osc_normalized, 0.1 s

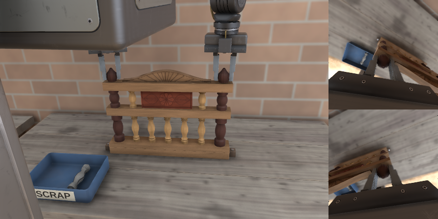R 531 -223 270, 0 0 -100, 1 -100 0, 32. L 489 114 272, 0 0 -100, 39 -92 0, 32. Camera -212 -256 495, 88 26 -41, 26 -96 -4

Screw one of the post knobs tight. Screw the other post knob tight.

[0.000, 0.000, 0.000, 0.000, 0.000, 0.070, 0.24, 0.006, 0.002, 0.000, 0.000, 0.000, 0.063, 0.15]
